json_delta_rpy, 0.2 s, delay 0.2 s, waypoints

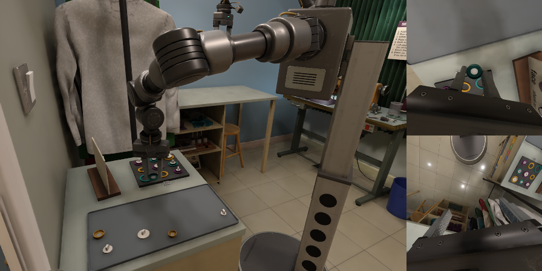R 456 -25 488, 0 0 -100, 0 100 0, 110. L 420 509 69, 0 0 -100, 88 48 0, 36. Base. Camera -74 1021 504, 47 -80 -38, -85 -52 3

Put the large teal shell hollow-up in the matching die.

{"right": {"position": {"x": -0.1, "y": -0.3, "z": 0.0}}, "left": {"position": {"x": 60.0, "y": -27.2, "z": -12.5}, "rotation": {"roll": 0.0, "pitch": -0.4, "yaw": 0.0}, "grip": 0.28}}
